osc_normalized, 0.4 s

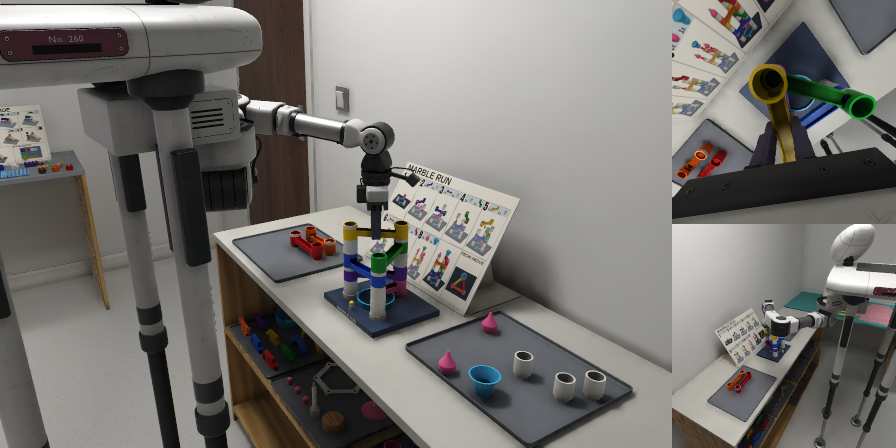R 621 17 186, 0 1 -100, -58 -81 0, 21. Base. Camera -147 -910 662, 54 76 -35, 81 -58 -2

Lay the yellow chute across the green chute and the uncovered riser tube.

[0.000, 0.000, 0.000, 0.000, 0.000, 0.000, 0.27, 0.000, 0.000, 0.000]
